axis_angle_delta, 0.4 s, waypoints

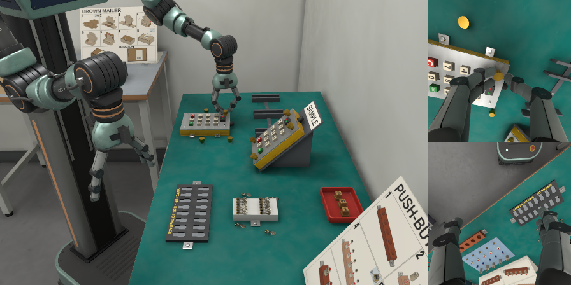R 476 -203 202, 0 0 -100, 0 100 0, 126, tips 0 -75 146, 12 74 147, -12 74 147. L 309 406 55, 0 0 -100, 68 73 1, 14, tips 0 16 145, 12 -14 147, -12 -16 146. Base. Camera 1031 -570 679, -53 66 -54, 79 61 -4

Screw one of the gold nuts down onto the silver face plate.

right position: 0.0 -0.1 0.0
left position: -0.3 0.0 0.1; rotation: 0.00 0.00 1.00 52.4; gripper: 1.8; thumb: 0.0 0.2 0.0; index: 0.0 -0.3 0.0; middle: 0.0 -0.1 0.0
base: 0.0 0.0 0.0
